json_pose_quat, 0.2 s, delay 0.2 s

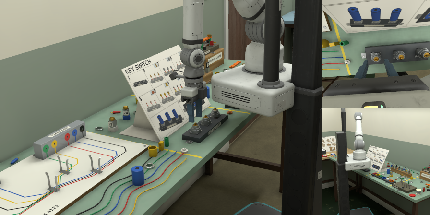R 138 304 85, 0 -1 -100, 28 -96 1, 48. Base. Camera -903 1363 683, 71 -61 -35, -67 -74 -6
{"arm": {"position": [0.138, 0.304, 0.085], "rotation": [0.005, 0.990, 0.142, -0.002], "gripper": 0.048}, "base": [0.000, 0.000, 0.000]}

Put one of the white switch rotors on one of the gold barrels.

{"arm": {"position": [0.138, 0.304, 0.088]}}
